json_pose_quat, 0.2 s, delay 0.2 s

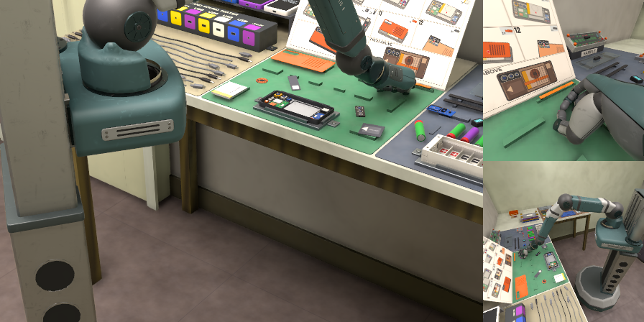R 727 288 -1, 23 61 -76, 94 -35 1, 0, tips 18 36 106, 19 53 108, 6 44 65. Base. Camera -100 -1131 767, 26 82 -51, 95 -30 0
{"arm": {"position": [0.727, 0.288, -0.001], "rotation": [0.197, -0.768, -0.537, -0.289], "gripper": 0.000, "thumb": [0.018, 0.036, 0.106], "index": [0.019, 0.053, 0.108], "middle": [0.006, 0.044, 0.065]}, "base": [0.000, 0.000, 0.000]}

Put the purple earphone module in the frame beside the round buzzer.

{"arm": {"position": [0.726, 0.287, -0.002], "rotation": [0.149, -0.746, -0.621, -0.188], "thumb": [0.018, 0.039, 0.105], "index": [0.019, 0.050, 0.107], "middle": [0.006, 0.044, 0.066]}}
